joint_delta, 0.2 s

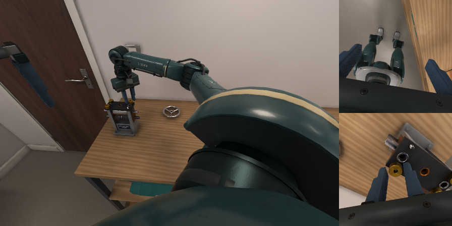R joints 76 51 -68 72 -101 98 -150, 544 -380 197, 0 0 -100, 20 98 1, 28. L joints 129 9 -90 88 -52 97 -99, 351 -32 445, 0 0 -100, 0 -100 0, 110. Torso joints 495. Base. Head -54 41. Camera 78 -68 570, 44 -61 -66, -81 -58 0

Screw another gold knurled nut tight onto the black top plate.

R504500495499503500390500 B500500500
